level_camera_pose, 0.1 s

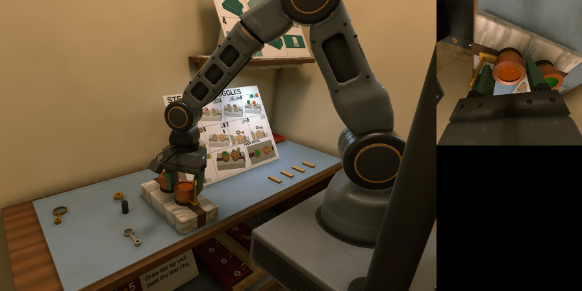R -72 350 612, 0 100 0, -94 0 33, 60. Base. Camera 1291, 1 36 93, 100 -3 0
R482587403500600500406500533060 B500500500

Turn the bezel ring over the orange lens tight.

R482587403500600500401500486059
